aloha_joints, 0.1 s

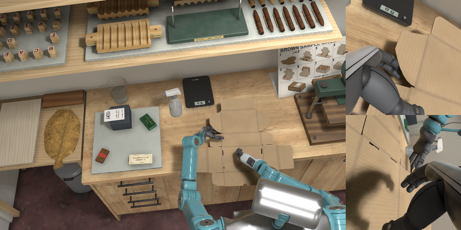R joints 31 19 -55 116 -5 -68 2, 481 -24 59, 58 -20 -79, 56 80 21, 75, tips 15 2 124, 21 91 125, 4 92 125. L joints 44 12 -17 68 51 -64 58, 629 104 66, 1 -89 -45, -84 -26 49, 70, tips 15 -5 124, 21 -89 125, 4 -89 126. Torso joints 378. Base. Camera -240 290 1676, 54 2 -84, -8 -99 -8
[0.760, 0.216, -0.290, 1.179, 0.894, -1.109, 1.013, 0.73, 0.015, -0.005, 0.124, 0.021, -0.089, 0.125, 0.004, -0.089, 0.126, 0.546, 0.324, -0.968, 2.018, -0.086, -1.178, 0.034, 0.78, 0.015, 0.002, 0.124, 0.021, 0.091, 0.125, 0.004, 0.092, 0.125, 0.378, 0.000, 0.000, 0.000]

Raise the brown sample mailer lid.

[0.760, 0.216, -0.290, 1.180, 0.894, -1.109, 1.013, 0.73, 0.015, -0.004, 0.124, 0.021, -0.090, 0.125, 0.003, -0.089, 0.125, 0.565, 0.275, -1.050, 1.944, -0.230, -1.178, -0.010, 0.78, 0.015, 0.002, 0.124, 0.021, 0.092, 0.125, 0.004, 0.092, 0.125, 0.378, 0.000, 0.000, 0.000]
